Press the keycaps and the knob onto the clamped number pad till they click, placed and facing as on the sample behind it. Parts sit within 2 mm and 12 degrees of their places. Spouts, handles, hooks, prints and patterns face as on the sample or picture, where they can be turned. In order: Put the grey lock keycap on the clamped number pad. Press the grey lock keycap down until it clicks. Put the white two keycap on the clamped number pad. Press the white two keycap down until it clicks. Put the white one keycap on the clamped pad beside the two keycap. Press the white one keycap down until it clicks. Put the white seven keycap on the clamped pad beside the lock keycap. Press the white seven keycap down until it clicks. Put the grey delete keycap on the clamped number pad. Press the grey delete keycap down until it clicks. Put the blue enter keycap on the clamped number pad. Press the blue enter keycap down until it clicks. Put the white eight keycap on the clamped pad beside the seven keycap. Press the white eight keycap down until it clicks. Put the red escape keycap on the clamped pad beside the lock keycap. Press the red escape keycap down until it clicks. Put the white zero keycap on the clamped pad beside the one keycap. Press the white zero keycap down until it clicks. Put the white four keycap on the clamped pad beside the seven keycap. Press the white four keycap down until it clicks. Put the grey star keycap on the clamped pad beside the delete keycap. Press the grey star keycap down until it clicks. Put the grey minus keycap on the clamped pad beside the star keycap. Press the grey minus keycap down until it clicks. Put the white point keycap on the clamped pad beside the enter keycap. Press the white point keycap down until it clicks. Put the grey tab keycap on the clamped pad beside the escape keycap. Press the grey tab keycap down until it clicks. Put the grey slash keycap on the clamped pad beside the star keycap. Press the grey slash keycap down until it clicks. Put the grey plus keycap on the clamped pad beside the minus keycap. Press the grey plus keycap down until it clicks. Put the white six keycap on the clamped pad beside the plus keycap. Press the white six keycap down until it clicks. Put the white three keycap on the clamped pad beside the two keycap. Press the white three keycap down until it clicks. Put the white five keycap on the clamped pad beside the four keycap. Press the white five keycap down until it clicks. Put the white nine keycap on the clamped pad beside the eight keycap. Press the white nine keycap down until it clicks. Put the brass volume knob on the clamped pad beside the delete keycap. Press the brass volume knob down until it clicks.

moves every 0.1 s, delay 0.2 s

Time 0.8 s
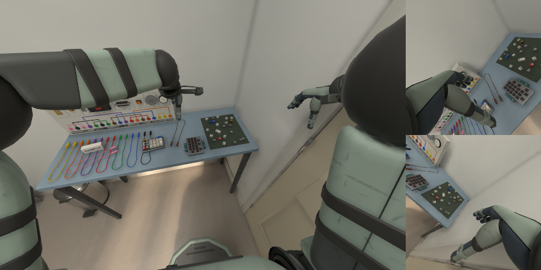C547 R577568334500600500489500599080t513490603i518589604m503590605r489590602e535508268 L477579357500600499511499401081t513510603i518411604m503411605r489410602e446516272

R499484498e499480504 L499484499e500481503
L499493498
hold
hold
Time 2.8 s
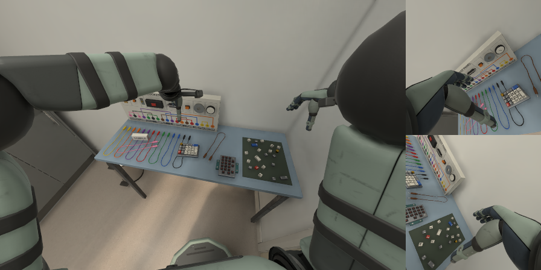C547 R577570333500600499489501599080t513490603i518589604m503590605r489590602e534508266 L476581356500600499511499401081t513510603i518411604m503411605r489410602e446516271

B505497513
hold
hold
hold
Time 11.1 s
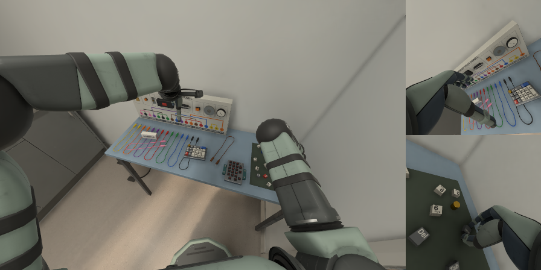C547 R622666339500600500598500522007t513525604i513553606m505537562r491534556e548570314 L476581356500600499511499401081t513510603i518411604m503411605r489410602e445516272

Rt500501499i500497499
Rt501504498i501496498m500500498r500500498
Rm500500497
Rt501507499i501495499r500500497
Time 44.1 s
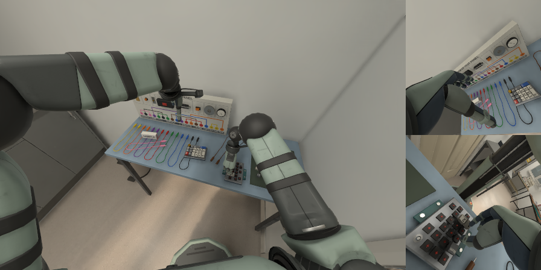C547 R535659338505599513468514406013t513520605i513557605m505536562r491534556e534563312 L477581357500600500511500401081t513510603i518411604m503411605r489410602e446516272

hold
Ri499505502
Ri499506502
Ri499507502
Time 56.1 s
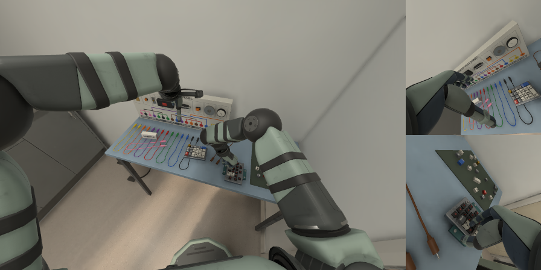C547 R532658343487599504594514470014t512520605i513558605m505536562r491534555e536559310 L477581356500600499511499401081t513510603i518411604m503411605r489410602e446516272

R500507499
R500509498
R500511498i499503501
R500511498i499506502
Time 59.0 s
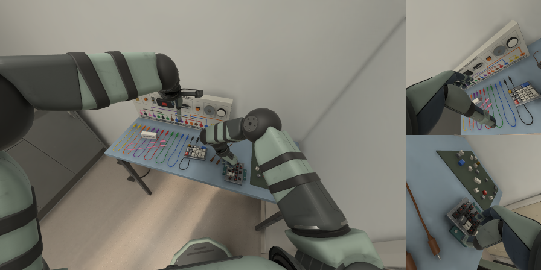C547 R533657342487599504595513471023t512520605i511576606m505536562r491534555e536557310 L477581356500600499511499401081t513510603i518411604m503411605r489410602e446516271

R541497504500493498500
R552499505500491497500
R558499505500489497500
R561499505500489496500
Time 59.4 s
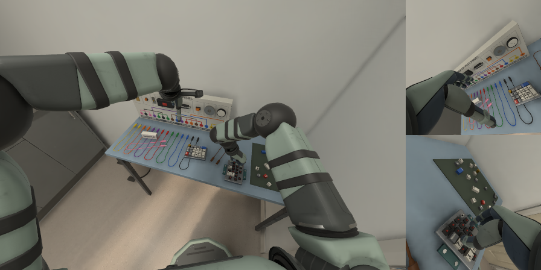C547 R549655344489599502597511480015t512520605i512559606m505536562r491534555e545554310 L477581356500600499511499401081t513510603i518411604m503411605r489410602e446516272

R561499505500489496500
R560499505500489496500
R560500505500489496500
R559502505500489496500
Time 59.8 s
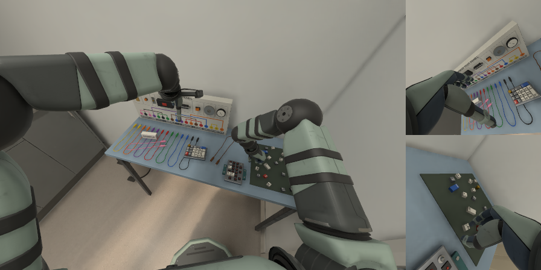C547 R577655346495600500600505498015t512520605i512559605m505536562r491534555e558551309 L477581356500600499511499401081t513510603i518411604m503411605r489410602e445516272

R557504504501489497500
R548505503501491497500
R537504502501493497500
R523503501
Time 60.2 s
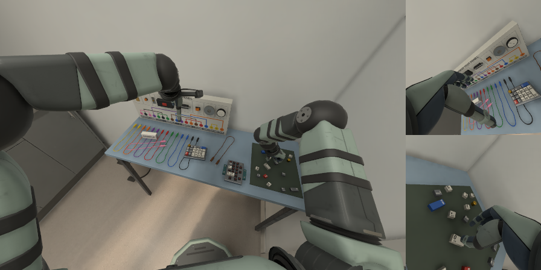C547 R599657348499600500599501512015t512520605i512559605m505536562r491534555e568552308 L476581356500600499511499401081t513510603i518411604m503411605r489410602e445516272

R511501500500498499500
hold
R500499499
hold
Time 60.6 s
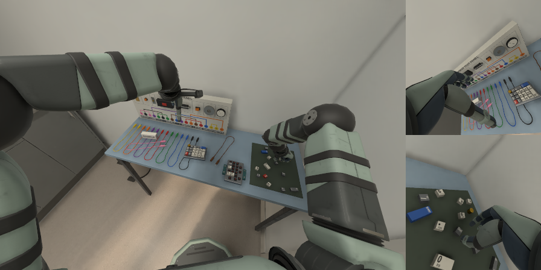C547 R604658348500600500599500515015t512520605i512559605m505536562r491534555e571553307 L476581356500600499511499401081t513510603i518411604m503411605r489410602e445516272

hold
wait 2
R498499499
R497499499
hold
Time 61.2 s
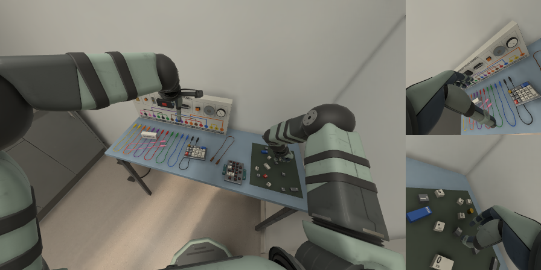C547 R604658348500600500599500515015t512520605i512559605m505536562r491534555e571553307 L476581356500600499511499401081t513510603i518411604m503411605r489410602e445516272

hold
hold
R501507500501499500500
R502515502
R502518501500499500500
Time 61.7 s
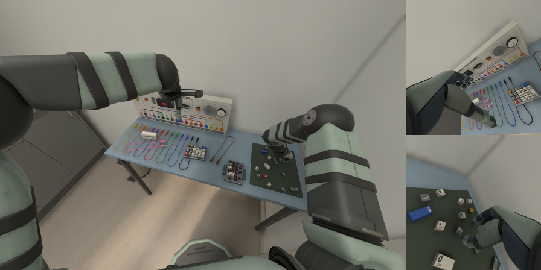C547 R604659349500600500599500515015t512520605i512559605m505536562r491534555e571554308 L476581356500600499511499401081t513510603i518411604m503411605r489410602e445516272

R500515500
R499510499
R499505499
hold
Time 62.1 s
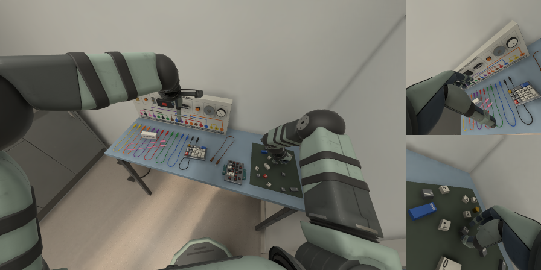C547 R604665349500600500599500516015t512520605i512559605m505536562r491534555e571560309 L476581356500600499511499401081t513510603i518411604m503411605r489410602e445516272

hold
hold
Rt500502500i500497500
Rt500506500i500494500
hold
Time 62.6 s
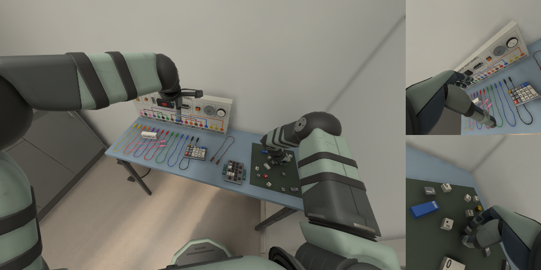C547 R604666349500600500599500516014t512520605i513558606m505536562r491534555e571560309 L476581356500600499511499401081t513510603i518411604m503411605r489410602e445516272

Rt500505500i500494500
Rt500505500i501494500
Rt500506500i501494500
Rt501505498i501495498r500500499
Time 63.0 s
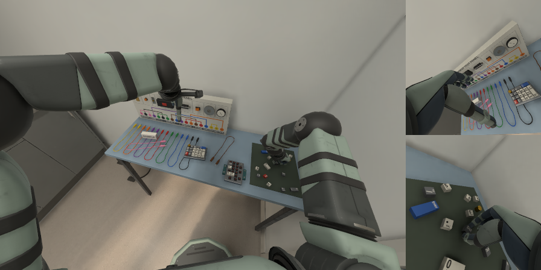C547 R604666349500600500599500516006t512526605i513552606m505536562r491534555e571560309 L476581356500600499511499401081t513510603i518411604m503411605r489410602e445516272

Rm500500498r500500498
R499498499r500500497
R499488499m500500497
R499478498r500500498
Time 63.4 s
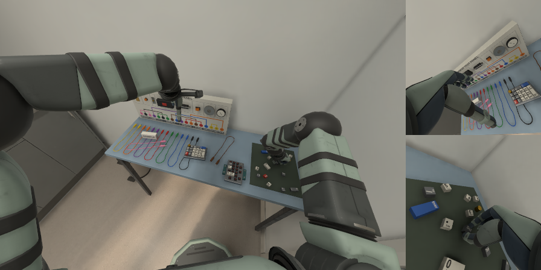C547 R604666349500600500599500516005t513526604i513551605m505536561r491534554e571560309 L476581356500600499511499401081t513510603i518411604m503411605r489410602e445516272

R497475498500499500500
R492479498500496500500m500500498r500501499
R481484498500490500500
R469488498500482500500
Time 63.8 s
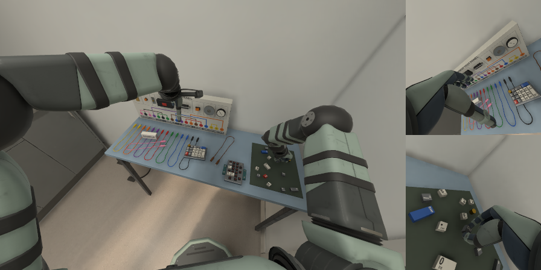C547 R602657349500600500598500520005t513526604i513552605m505536558r491534552e571553307 L476581356500600499511499401081t513510603i518411604m503411605r489410602e445516272

R454493498500474500500
R444496498500469500500
R438498497500465500500
R436500497501464500500
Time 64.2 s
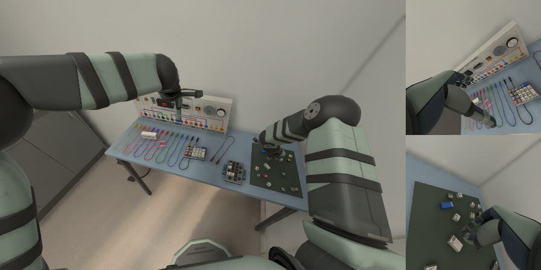C547 R586655349500600500587500550005t513526604i513552605m505536557r491535551e566545306 L476581356500600499511499401081t513510603i518411604m503411605r489410602e445516272

R437502497501464500500
R440503497500466500500
R450503497500472500500
R461503497500478500500
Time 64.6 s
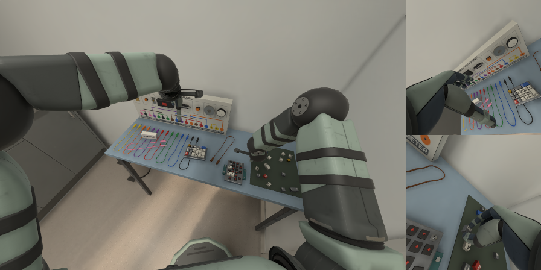C547 R561656349500600500551500586005t513526604i513552605m505536557r491535551e557542306 L477581357500600499511499401081t513510603i518411604m503411605r489410602e446516272

R475502498500486500500
R487501499500493500500
R495500499500497501500
hold
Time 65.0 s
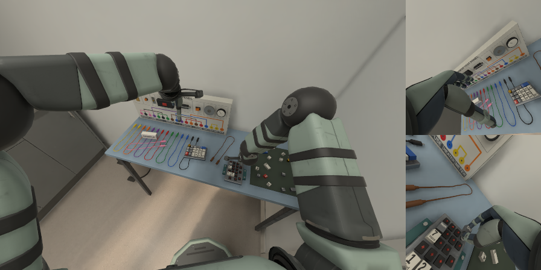C547 R549657348501600500530500596005t513526604i513552605m505536557r491535551e553543306 L477581357500600499511499401081t513510603i518411604m503411605r489410602e446516272

hold
hold
hold
R500499499
hold
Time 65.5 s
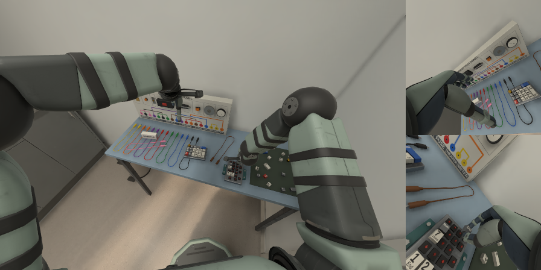C547 R549657348500600500529500596005t513526604i513552605m505536557r491535551e553542306 L477581357500600499511499401081t513510603i518411604m503411605r489410602e446516272

R501499499
hold
R500499499
hold
R499501499500501500500
R499505498500502500500
R499509497500502500500
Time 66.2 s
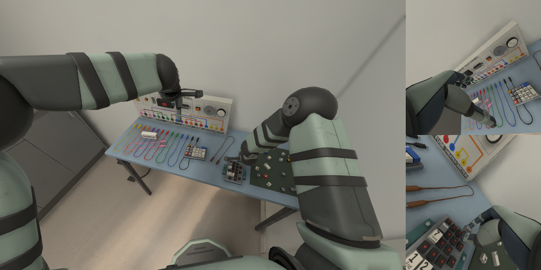C547 R549657348500600500529500596005t513526604i513552605m505536557r491535551e553543306 L477581357500600499511499401081t513510603i518411604m503411605r489410602e446516272

R499511498
R499510499
R499506499
hold
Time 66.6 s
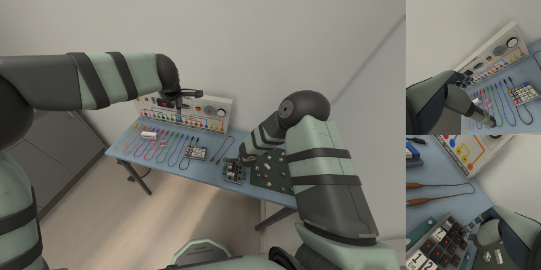C547 R549661348500600500531500595005t513526604i513552605m505536557r491535551e552546308 L477581357500600499511499401081t513510603i518411604m503411605r489410602e446516272

hold
hold
Rt500502500i500498500
R500500499t500499500i500499500
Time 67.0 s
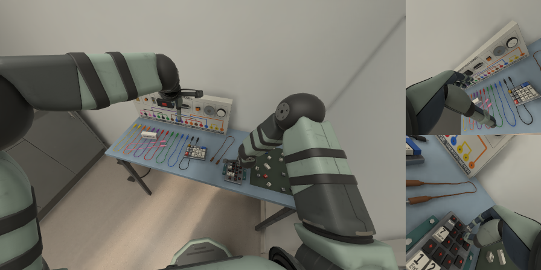C547 R549662348500600500531500595005t513526604i513552605m505536557r491535551e552547308 L477581356500600499511499401081t513510603i518411604m503411605r489410602e446516272

Ri500501500
hold
Rt500499500i500502500
hold
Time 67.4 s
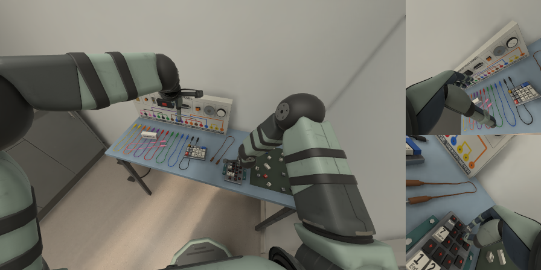C547 R549662348500600500531500595007t513525604i513553605m505536557r491535551e552547308 L477581357500600499511499401081t513510603i518411604m503411605r489410602e446516272

R500497499t500495500i500504500
R500493498t500494500
R499491497t500495500
R498490496498501500500t500499500i500502500m500500502r500500502
R498492493494501502500m500499503r500499503
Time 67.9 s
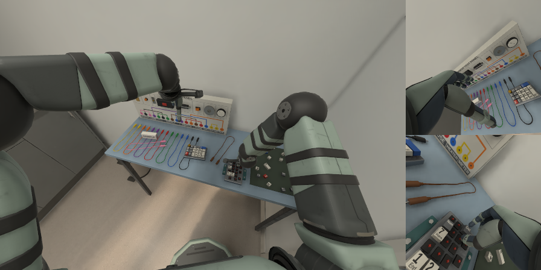C547 R549660348500600500531500595014t513520604i513557605m505536557r491535551e552545308 L477581356500600499511499401081t513510603i518411604m503411605r489410602e446516272

R498494491492500503500m500500504r500499503
R498497491492500503500i499500500m500500502
R498498493494500502500m500501502r500500501
R498498495r500500501
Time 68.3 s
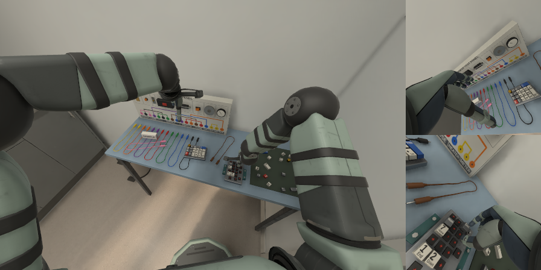C547 R548658345496599490532510594014t513520604i513558605m505536561r491534554e555542306 L477581357500600499511499401081t513510603i518411604m503411605r489410602e446516272

hold
R500499499499500500500
hold
hold
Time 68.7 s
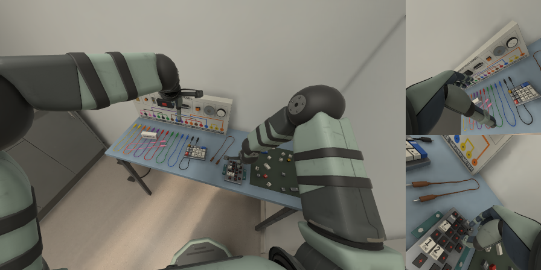C547 R548658344495599487532514594014t513520604i512558605m506537562r491534555e556541305 L477581357500600499511499401081t513510603i518411604m503411605r489410602e446516272

R500502499
R500505499
R500507499
R500507499
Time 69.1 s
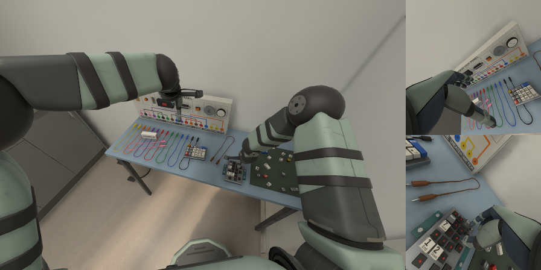C547 R548659344495599487532514594014t513520604i512558605m506537562r491534555e556542306 L477581357500600499511499401081t513510603i518411604m503411605r489410602e446516272

R499509497i500502500
R499511497
R499513496i500504501
R499514496i500506502
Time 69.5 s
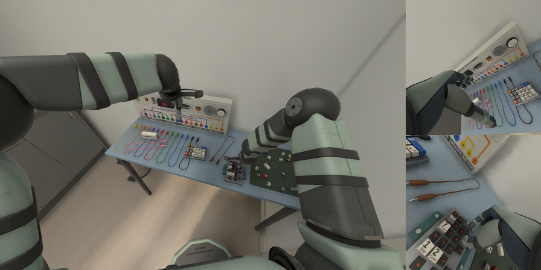C547 R548660345496599489532512594012t513520604i513554604m506537562r491534555e556544308 L477581357500600499511500401081t513510603i518411604m503411605r489410602e446516273

R498514495i500508503
Ri499510503
Ri499512504
Ri499514504
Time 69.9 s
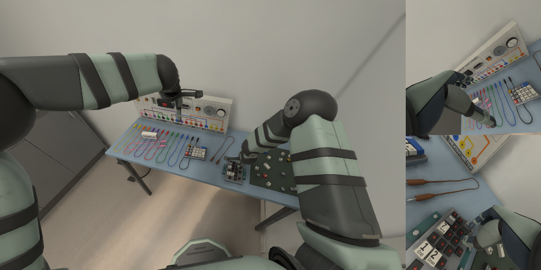C547 R549661346496599490532511594011t513521604i513551603m506537562r491534555e556544308 L477581357500600500511500401081t513510603i518411604m503411605r489410602e446516273

R497512494i499515504
R497504494i499517504
R497496494i499518503
R499493496i500516502
R501491499i500513501
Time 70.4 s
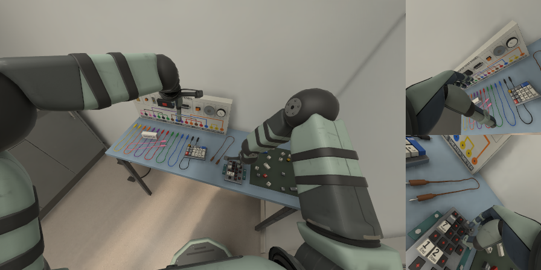C547 R548659344495599487532513594017t513521604i512563607m506537562r491534555e556543307 L476582357500600499511499401081t513510603i518411604m503411605r489410602e446516273

R505491501500499500500i500496499
R510492504501498499500i500490499
R521494510502497499500i500489498
R532496517503495499500i500494499
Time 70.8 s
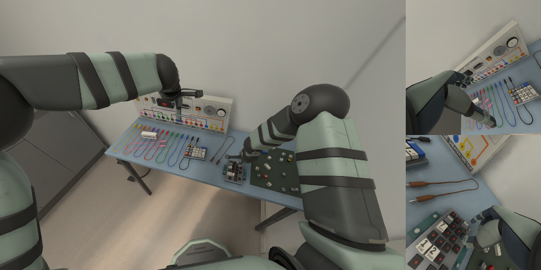C547 R550656345496599487531513594017t513520604i513564606m506537562r491534555e557540305 L477581356500600499511499401081t513510603i518411604m503411605r489410602e446516272

R542498523504494499500
R546499525504493499500
R548499525504492499500
R548499525505492499500
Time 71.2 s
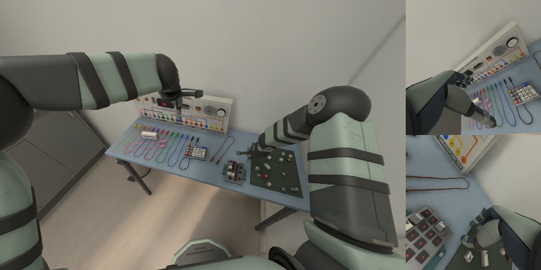C547 R568655355498600492522508597014t513520604i513559605m506537562r491534555e568541303 L476581357500600499511499401081t513510603i518411604m503411605r489410602e445516272

R546499524505493499500
R545500524504493499500
R538501521504494500500
R530501516503495500500
